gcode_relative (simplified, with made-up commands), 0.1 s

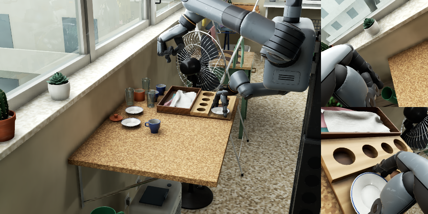R 328 -172 29, 9 5 -99, 57 -82 1, 96, tips 17 -12 122, 29 104 124, 6 107 124, -13 40 66. L 459 313 410, 1 0 -100, -96 -27 -1, 0, tips 23 -44 81, 23 -47 124, 6 -44 75, -13 -40 67. Base. Camera 91 1618 794, 27 -88 -39, -96 -29 0

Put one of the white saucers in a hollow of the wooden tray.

T1 G91 G1 X0.0 Y0.0 Z0.0 A0.0 B0.0 C0.0 S95.4
T1 M100 (middle) 0.0 1.6 -0.3
